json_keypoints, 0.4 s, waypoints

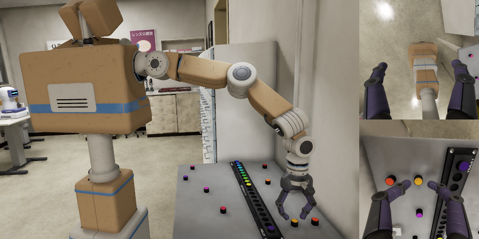R -73 -732 38, 0 0 -100, -26 97 0, 33, tips 0 -25 146, 0 25 147. L 407 48 330, 0 0 -100, 0 -100 0, 126, tips 0 75 146, 0 -74 147. Base. Camera -816 -608 523, 93 29 -22, 29 -96 -6
{"right": {"points": [-72.7, -732.3, 158.5, -66.0, -757.2, 38.4, -79.6, -706.4, 38.6], "thumb": [0.0, -24.5, 146.1], "index": [0.0, 24.6, 146.6]}, "left": {"points": [407.2, 47.8, 450.1, 406.9, -24.9, 330.0, 406.9, 121.2, 330.3], "thumb": [0.0, 74.6, 146.0], "index": [0.0, -74.1, 146.5]}, "base": [0.0, 0.0, 0.000]}

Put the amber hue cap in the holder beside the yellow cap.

{"right": {"points": [-71.6, -733.4, 140.6, -64.9, -758.5, 20.5, -78.5, -707.7, 20.7], "thumb": [0.0, -25.3, 146.0], "index": [0.0, 24.5, 147.0]}, "left": {"points": [407.3, 47.7, 450.1, 406.8, -25.0, 329.9, 406.9, 121.1, 330.3]}}
